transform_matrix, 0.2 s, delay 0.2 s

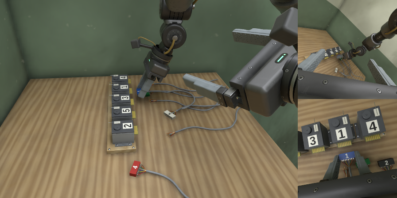R 510 -334 37, 43 -2 -90, -6 -100 0, 38. L 445 -4 286, 37 -91 -17, -80 -40 44, 110. Base. Camera 621 313 428, -17 -82 -54, -98 19 3
right matrix: 0.900 -0.060 0.433 0.510 -0.055 -0.998 -0.023 -0.334 0.433 -0.003 -0.901 0.037; gripper: 0.038
left matrix: 0.469 -0.803 0.369 0.445 0.026 -0.405 -0.914 -0.004 0.883 0.438 -0.169 0.286; gripper: 0.110
base: 0.000 0.000 0.000

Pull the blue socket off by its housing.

right matrix: 0.945 -0.061 0.321 0.507 -0.059 -0.998 -0.016 -0.334 0.321 -0.003 -0.947 0.021; gripper: 0.000
